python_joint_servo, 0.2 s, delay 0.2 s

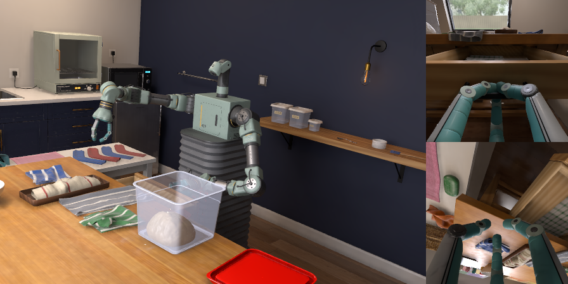R joints 98 24 -84 62 -131 105 98, 691 -184 1017, 29 3 -96, 4 100 4, 26, tips 0 -21 147, 18 10 147, -18 11 147. L joints 24 37 -79 117 -31 -92 -119, 492 147 801, 100 0 -3, 2 -87 50, 0, tips 0 6 142, 2 -4 142, -5 -4 143. Torso joints 314. Base. Camera 1769 1615 1579, -70 -67 -25, -70 71 9
right.servo_j([1.712, 0.417, -1.466, 1.081, -2.278, 1.835, 1.703])
right.gripper.move(0.026)
right.move_thumb(0.000, -0.021, 0.147)
right.move_index(0.018, 0.010, 0.147)
right.move_middle(-0.018, 0.011, 0.147)
left.servo_j([0.426, 0.640, -1.374, 2.039, -0.543, -1.602, -2.074])
left.gripper.move(0.000)
left.move_thumb(0.000, 0.006, 0.142)
left.move_index(0.002, -0.004, 0.142)
left.move_middle(-0.005, -0.004, 0.143)
torso.move(0.314)
base.move(0.000, 0.000, 0.000)

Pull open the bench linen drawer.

right.servo_j([1.711, 0.414, -1.466, 1.073, -2.277, 1.833, 1.699])
right.move_index(0.017, 0.010, 0.147)
right.move_middle(-0.018, 0.010, 0.147)
left.servo_j([0.425, 0.643, -1.372, 2.049, -0.537, -1.605, -2.079])
left.gripper.move(0.050)
left.move_thumb(0.000, 0.032, 0.146)
left.move_index(0.028, -0.016, 0.146)
left.move_middle(-0.031, -0.018, 0.147)
